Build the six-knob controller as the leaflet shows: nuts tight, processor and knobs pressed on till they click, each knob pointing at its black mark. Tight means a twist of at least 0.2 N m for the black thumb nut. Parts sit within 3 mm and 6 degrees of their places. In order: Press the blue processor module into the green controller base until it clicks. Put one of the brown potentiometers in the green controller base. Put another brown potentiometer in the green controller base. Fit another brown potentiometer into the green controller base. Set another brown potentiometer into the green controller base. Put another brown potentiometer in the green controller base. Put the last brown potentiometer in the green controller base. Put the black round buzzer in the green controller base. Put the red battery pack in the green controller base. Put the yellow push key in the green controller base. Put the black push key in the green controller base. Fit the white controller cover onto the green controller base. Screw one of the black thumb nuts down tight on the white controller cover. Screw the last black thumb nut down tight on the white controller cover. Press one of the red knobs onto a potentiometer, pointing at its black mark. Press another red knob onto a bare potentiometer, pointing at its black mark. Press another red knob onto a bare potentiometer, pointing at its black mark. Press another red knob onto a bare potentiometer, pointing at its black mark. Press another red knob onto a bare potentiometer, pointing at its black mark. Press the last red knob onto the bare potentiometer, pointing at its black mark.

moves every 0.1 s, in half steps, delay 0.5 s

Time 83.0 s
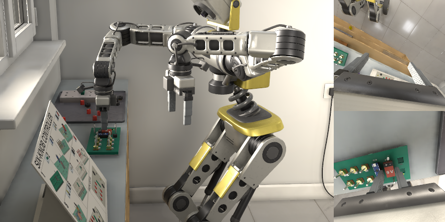C519 R441667684500600500496500600032e452594755 L507629593500600500534500406110e575571570

R456502619504528508500
R456502619505528509500
R457502622504530511500
R457502622503530510500
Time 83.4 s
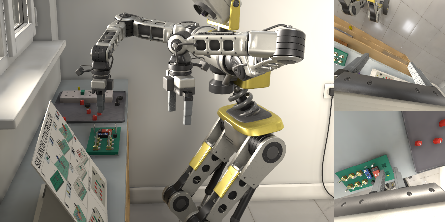C519 R434661704494600500512500599024e458592774 L507629593500600500534500406110e575571570

R458502620504528508500
R458502620507528508500
R457502622507528508500e536504532
R457502622507528508500e530500524
